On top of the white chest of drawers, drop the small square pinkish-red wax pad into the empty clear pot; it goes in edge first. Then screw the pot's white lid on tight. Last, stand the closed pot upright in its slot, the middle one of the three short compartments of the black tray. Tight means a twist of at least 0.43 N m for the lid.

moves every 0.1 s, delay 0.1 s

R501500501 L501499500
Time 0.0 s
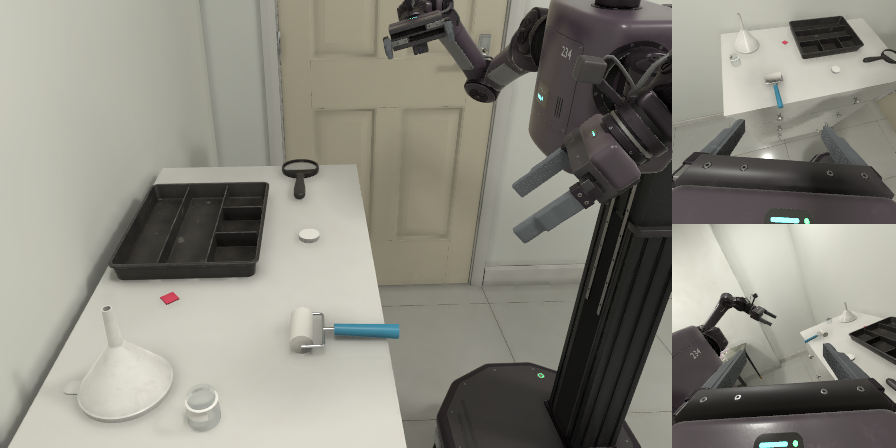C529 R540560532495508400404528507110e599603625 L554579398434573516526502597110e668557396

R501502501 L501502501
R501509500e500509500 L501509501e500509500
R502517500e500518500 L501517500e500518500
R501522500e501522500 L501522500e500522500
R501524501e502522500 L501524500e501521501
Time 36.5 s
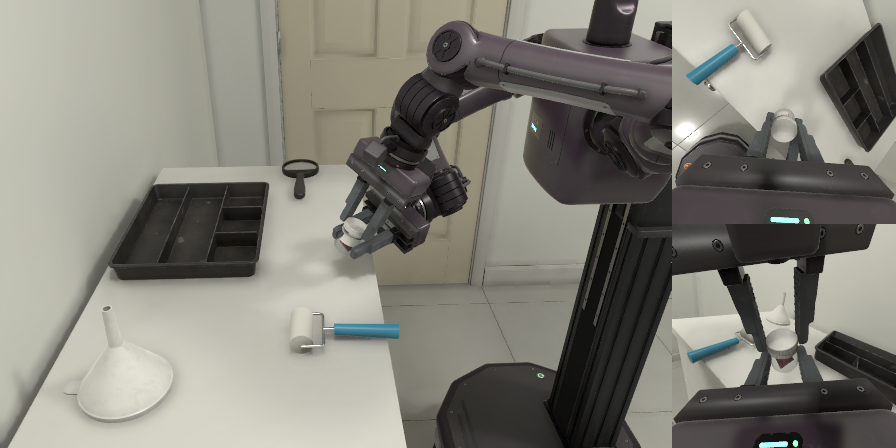C529 R502614437420510440441467574036e545608558 L507607437458591506437466570036e595543388

L501500501479545503500
L501500501479546503500
L501500501479546503500
L501500501479546503500
L501500502479546503500
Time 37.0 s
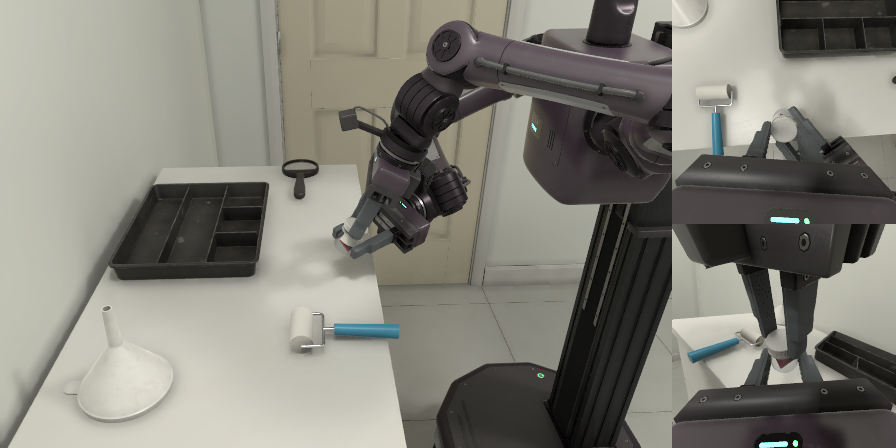C529 R502614437420510440441467574036e545608558 L507608438458591506519503598036e594543388

L501500502479546503500
L501500501479545503500
L501499501482540503500e497506498
L501500501485533502500
L501500501487528502500
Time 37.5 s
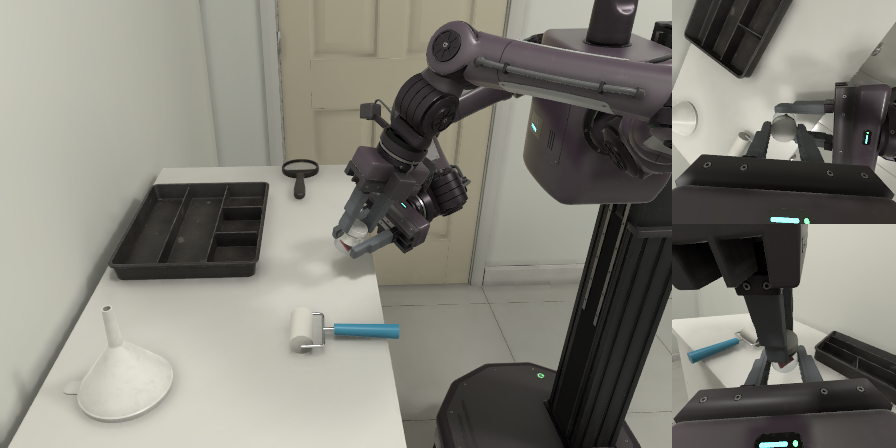C529 R502614437420510441441468574036e545608557 L507608438458591506584537539036e594544388

L501500501489525502500
L501499501490521501500
L501500501492517501500
L501500501495511501500
hold
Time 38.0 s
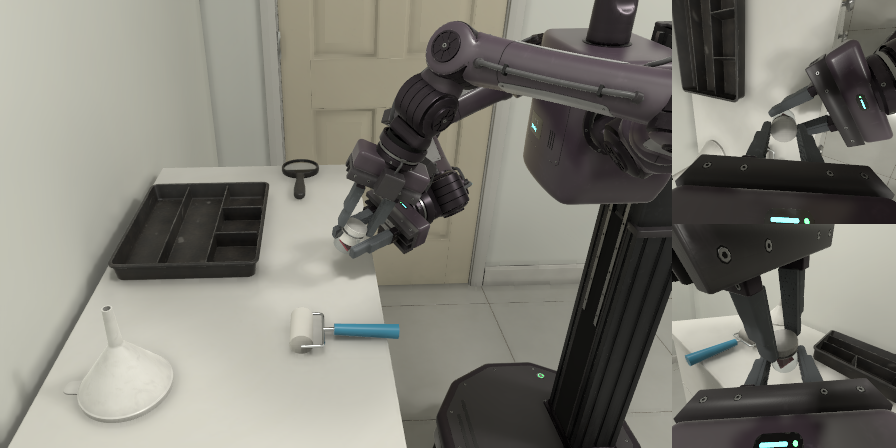C529 R502614437419510442442468575036e545608556 L507608438458590506591542503036e594544388

hold
hold
hold
hold
L501500501498503500500
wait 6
L501499501498503500513
hold
hold
hold
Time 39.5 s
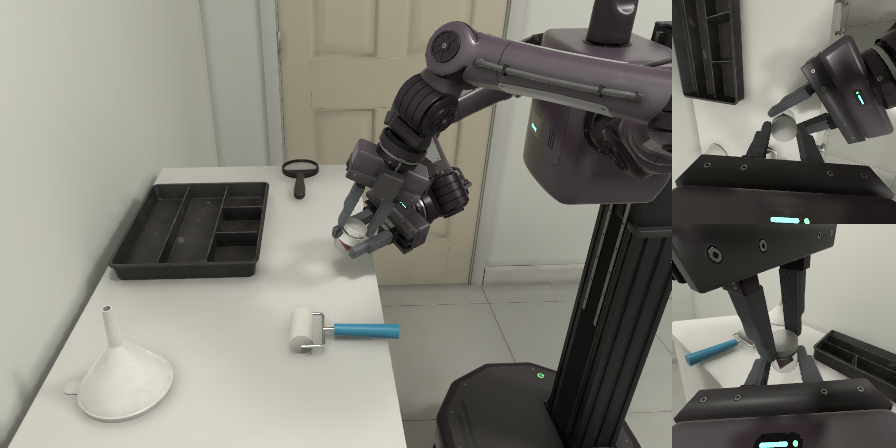C529 R502614437419510442442469575036e545608556 L507608438458591506591542500036e594544388

hold
hold
hold
hold
L502498501500499500500
L503496502
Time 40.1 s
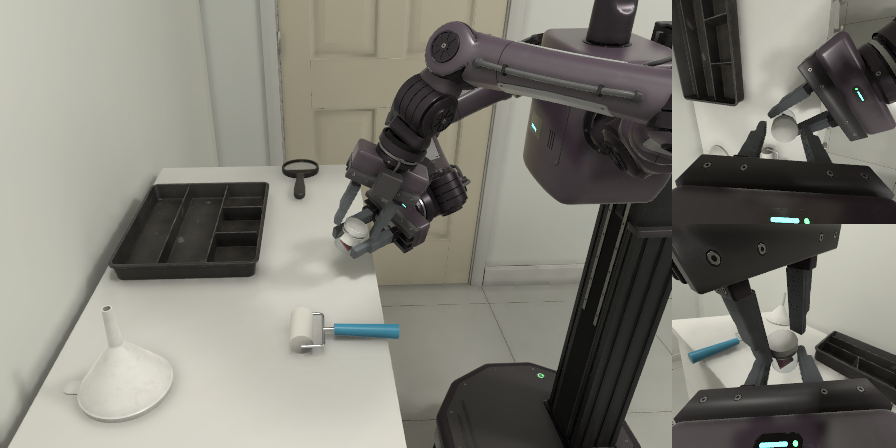C529 R502614436420510440440468574036e545608558 L507608438458591506591542497049e594543388

L502496502504490500500
L501498501511476499500
L501499501516466498500
L501499501517463497500e498501500
L501499501515472499500
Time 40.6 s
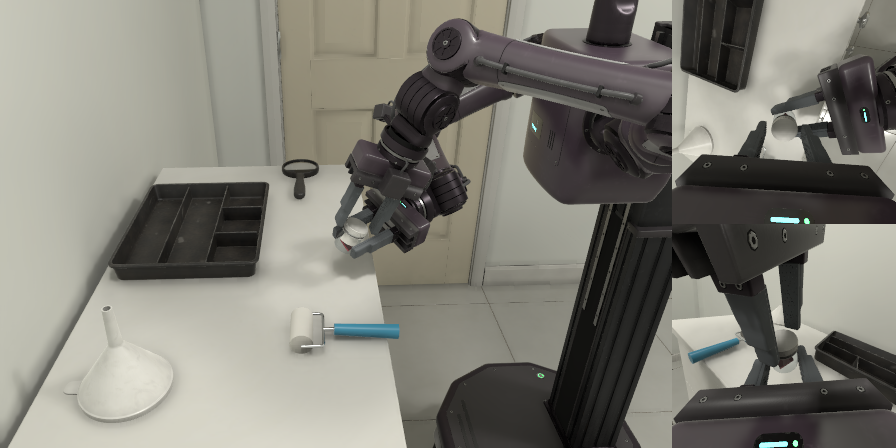C529 R502614437420510440441468574036e545608558 L507607438458591506587538532049e594544388

L501498502510489502500
L502498502508500505500
L501498502509504508500
L501498502511505509500
L501498503512505509500
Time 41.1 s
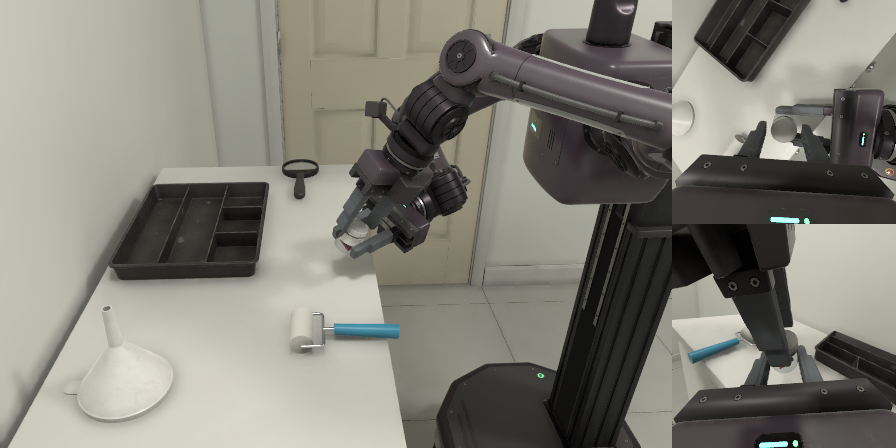C529 R502614436420510440441468574036e545608558 L507606438450585518575532558049e602555381

L500498503512505509500
L501498502512505509500
L501498502512505509500
L501498502512505509500
L501498503511505509500
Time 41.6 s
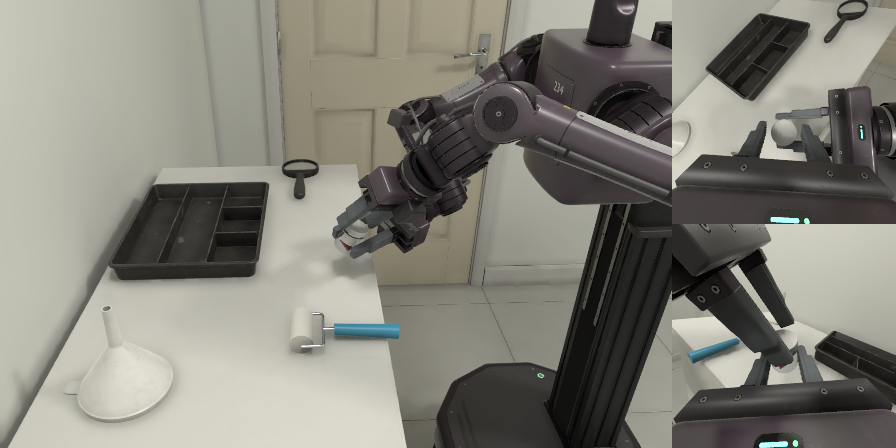C529 R502614437420510440441468574036e545609558 L507606439441570539575531558049e613570377

L501498503511505509500
L501499502510505507500
L500500501507503505500
L500499501503501503500
hold
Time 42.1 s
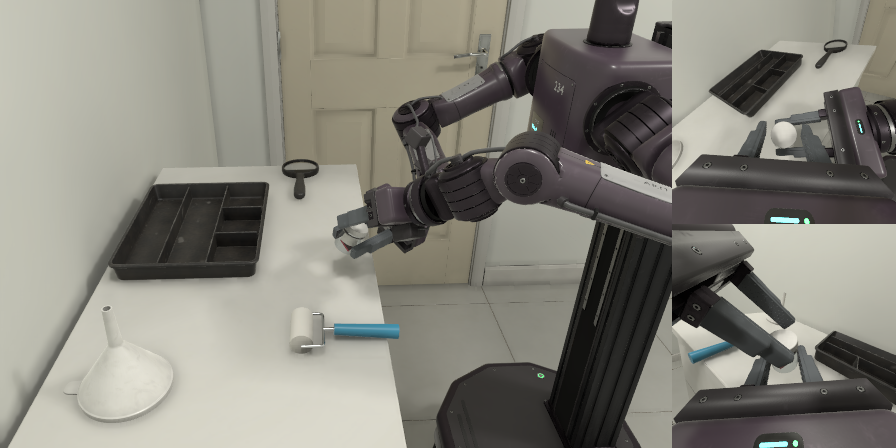C529 R502614436420510440441468574036e545609558 L506606439436552556576531557049e622581377

hold
L501499501500500500479
hold
hold
hold
L501499501
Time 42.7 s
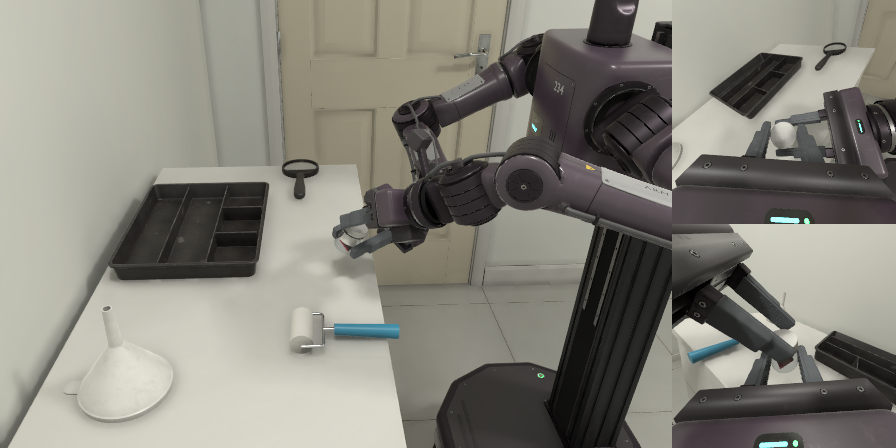C529 R502614437420510440441468574036e545609558 L506606439436551557576531557037e622581377

hold
hold
hold
R501499501500500500520
hold
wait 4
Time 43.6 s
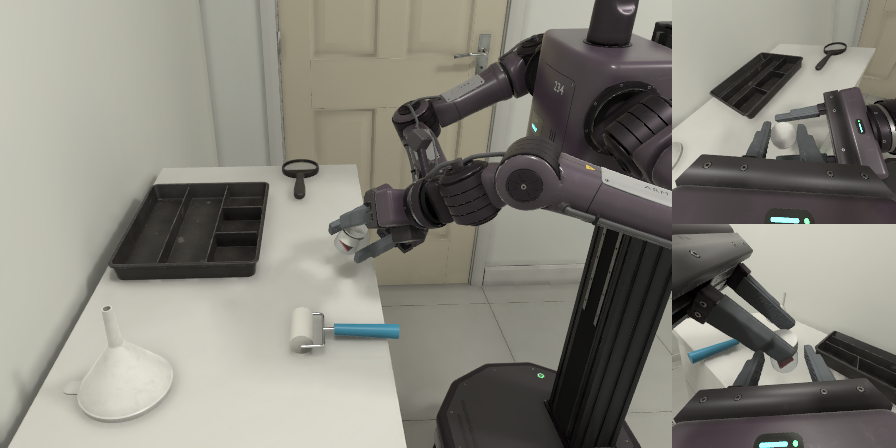C529 R502614436420510440440468574056e545609558 L506606439436551557576531557036e622581377

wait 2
R504499503 L502498501
R508498506 L503496501
R512496511 L503492502
R515493517 L501489504
R514490524 L494488508500499500500
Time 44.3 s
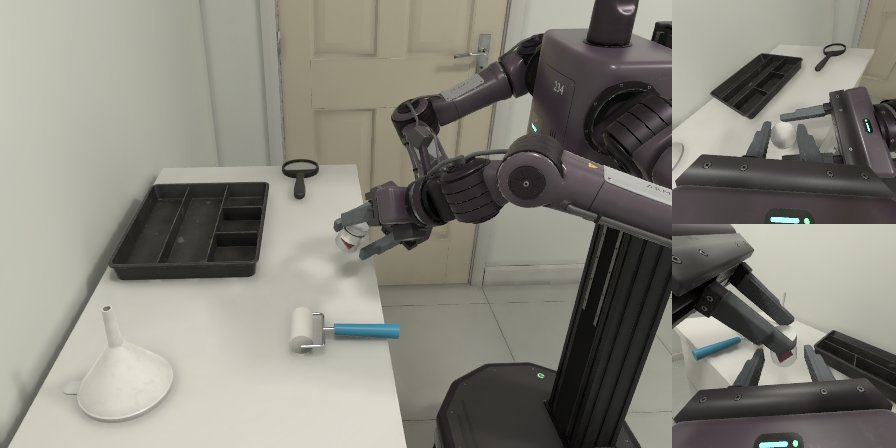C529 R506613440421510440440468574056e545607562 L507604439436551557576531558036e622581377

R511486530 L486488512501497499500
R505484532 L477491517501494497500
R499484529e504501528 L470495521501491495500
R496487524 L467499524502487493500
R497490517 L467501524502483492500
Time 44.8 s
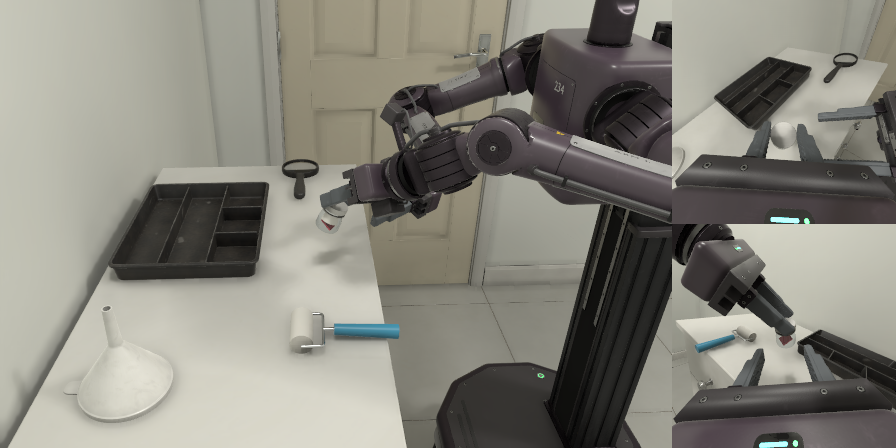C529 R509606454421510440440468574056e544605574 L497600446434554552572527564036e610568377

R499493509 L468502523502481491500
L468502523503481491500
L467503522503481491500
L467503522502481491500
L467503522502481491500
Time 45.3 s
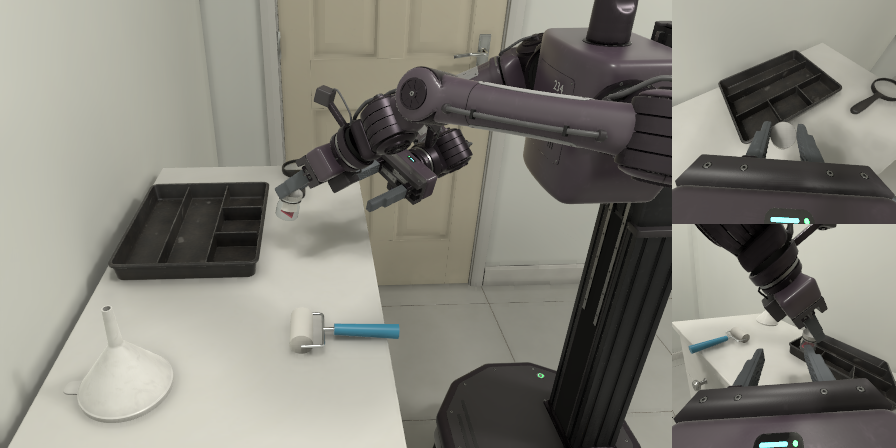C529 R507603458420510440441468574056e545605579 L475602460430565529546511588036e579547394

L468504522503482491500
L470505521502483491500
R502499501 L473506519502486493500
L477507517501489495500
L483507513501493497500
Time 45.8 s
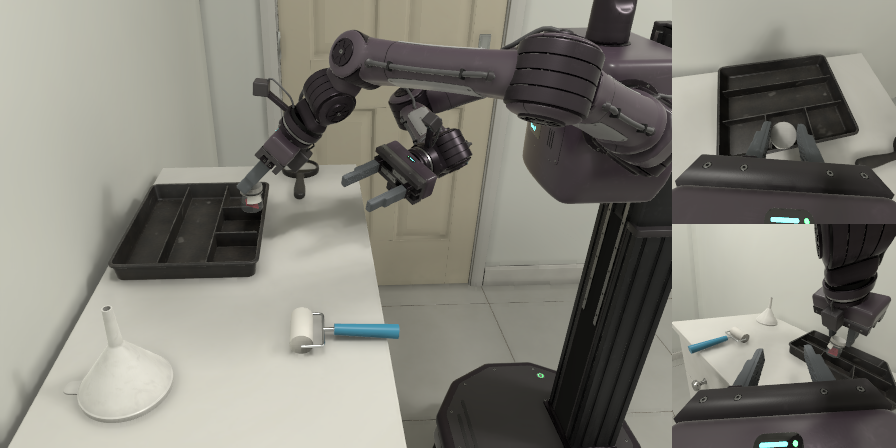C529 R507603458420510440441468574056e545605579 L459605470435575512520502598036e562543414

L489506509501497499500
L494505505500499500500
L498502503
hold
hold
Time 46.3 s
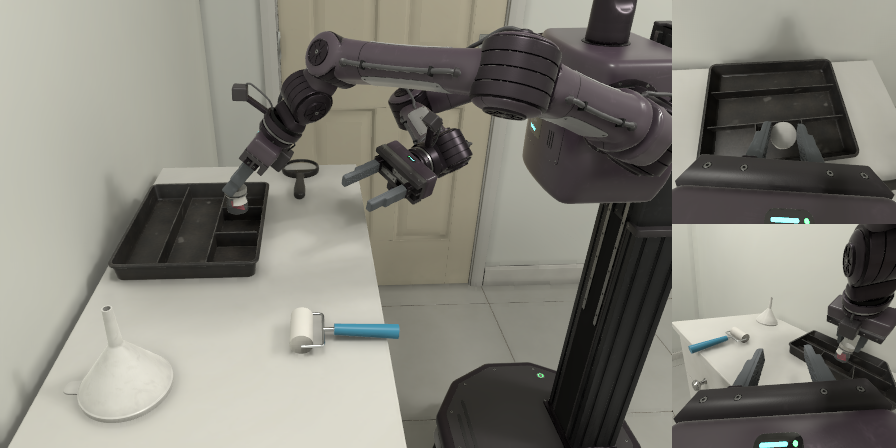C529 R507603458420510440441468574056e545605579 L453608475436577508513500599036e555545423

L501505500
L501512500
L501518500
L501519500
L501516500
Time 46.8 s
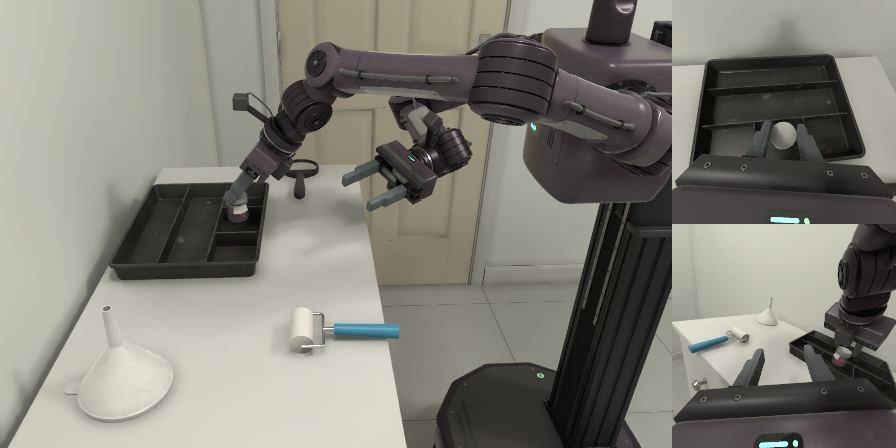C529 R507603458420510440441468574056e545605579 L453613475436577508513500599036e555547423

L501510500
L502506501
L502503501500500500516
hold
hold
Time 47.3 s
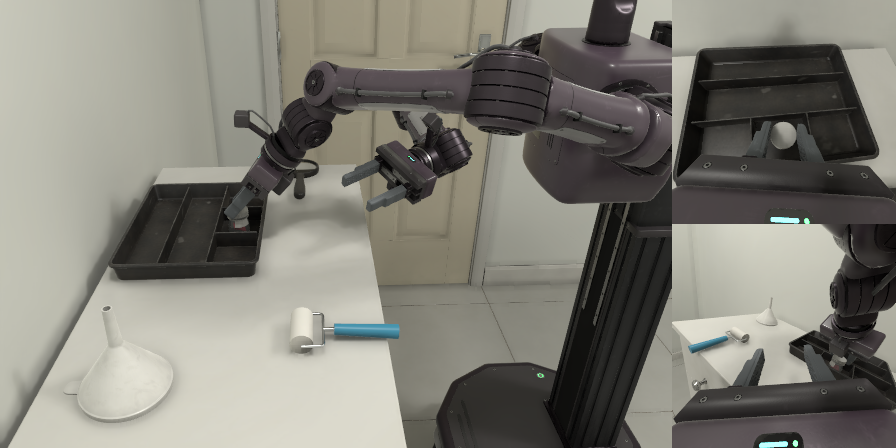C529 R507603458420510440441468574056e545605579 L453619474436577508513500599036e554550422

hold
hold
hold
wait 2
L502495500
L503491500
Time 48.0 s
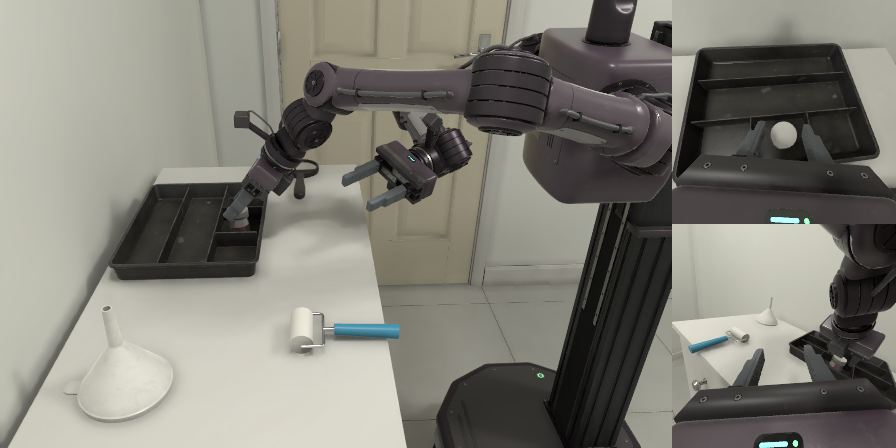C529 R507603458420510440441468574056e545605579 L453619474436577508513500599052e554550422

L508484500
L514479499
L523475498e512485491
L531474496
L534475496
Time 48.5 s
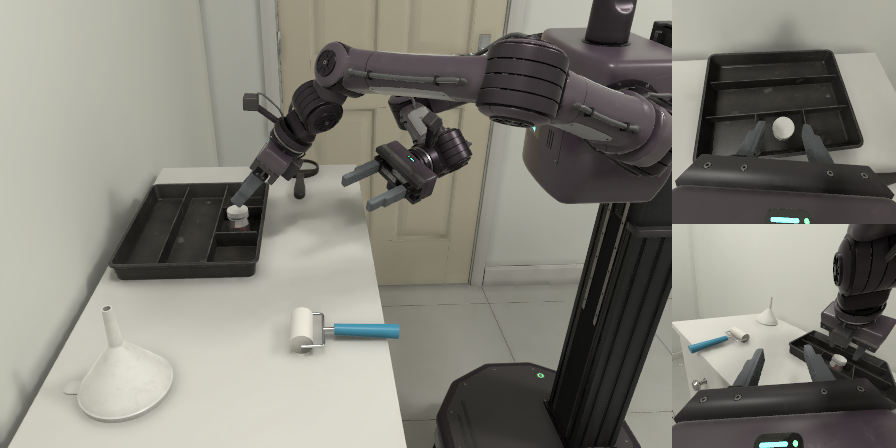C529 R507603458421510440440468574056e545605579 L458610474436577508513500599052e558545419

L532479497
L524486498
L515491499
L507496499
L503498501
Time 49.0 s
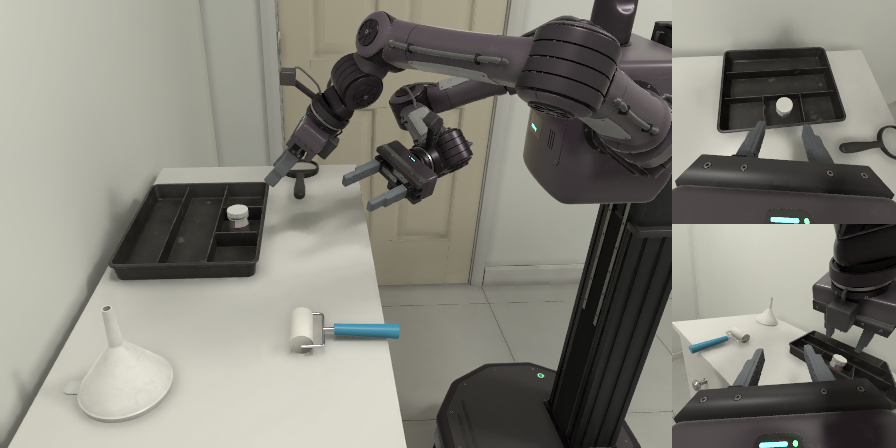C529 R507603458420510440441468574056e545605579 L473601472436577508513500599052e566540411

hold
hold
hold
hold
hold
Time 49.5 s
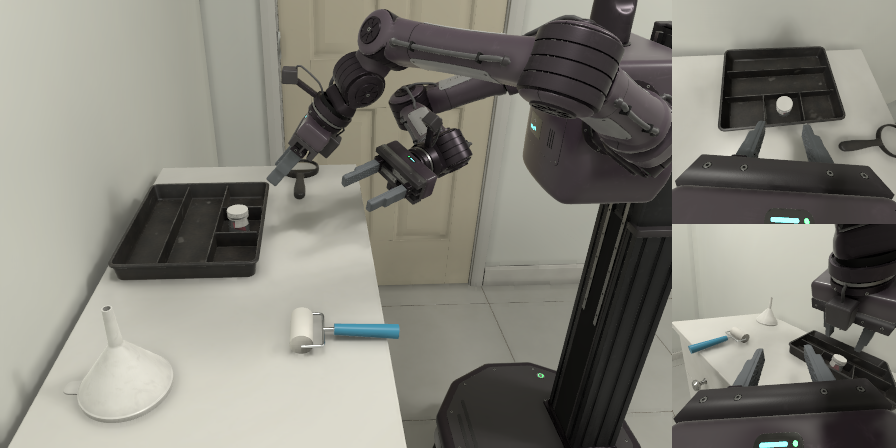C529 R507603458420510440441468574056e545605579 L473601472436577508513500599052e566540410

hold
hold
hold
hold
hold
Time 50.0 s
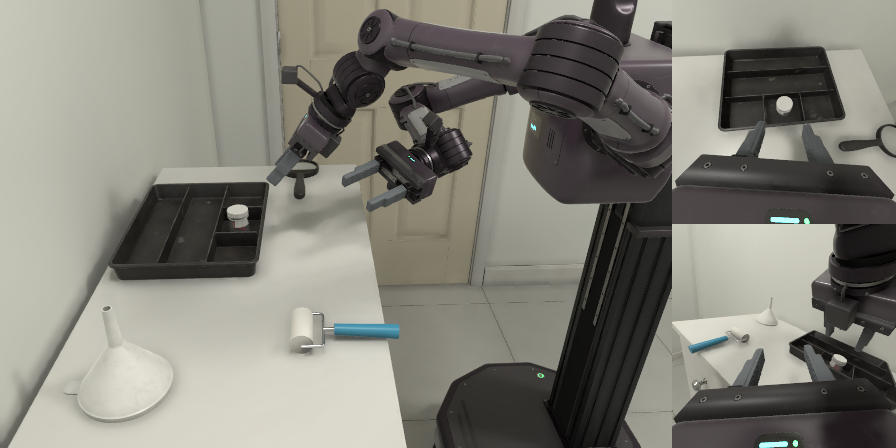C529 R507603458420510440441468574056e545605579 L473601472436577508513500599052e566540410

done
